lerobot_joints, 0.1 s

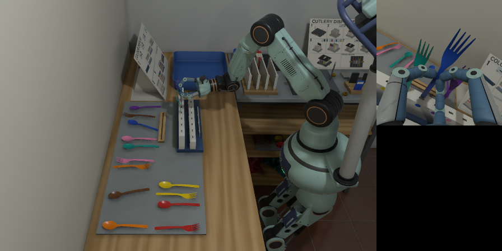R joints 41 40 116 127 73 -70, 561 -248 1041, 98 16 -14, 16 -99 -3, 6, tips 0 -14 132, 7 5 130, -7 6 130. Torso joints 303. Base. Camera 530 1086 1973, -1 -76 -65, -100 0 2
{"j1.pos": 40.6, "j2.pos": 40.2, "j3.pos": 116.1, "j4.pos": 126.6, "j5.pos": 72.8, "j6.pos": -70.3, "grip.pos": 4, "thumb_x.pos": 0.0, "thumb_y.pos": -14.1, "thumb_z.pos": 132.1, "index_x.pos": 6.8, "index_y.pos": 5.5, "index_z.pos": 129.5, "middle_x.pos": -7.3, "middle_y.pos": 6.2, "middle_z.pos": 129.9, "t1.pos": 302.9, "forward.pos": 0.0, "left.pos": 0.0, "turn_left.pos": 0.0}

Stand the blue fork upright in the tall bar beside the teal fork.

{"j1.pos": 40.6, "j2.pos": 40.5, "j3.pos": 116.0, "j4.pos": 126.7, "j5.pos": 72.9, "j6.pos": -70.5, "grip.pos": 0, "thumb_x.pos": 0.0, "thumb_y.pos": -8.8, "thumb_z.pos": 129.0, "index_x.pos": 4.7, "index_y.pos": 2.3, "index_z.pos": 127.9, "middle_x.pos": -4.4, "middle_y.pos": 2.5, "middle_z.pos": 127.2, "t1.pos": 302.9, "forward.pos": 0.1, "left.pos": 0.2, "turn_left.pos": 0.0}
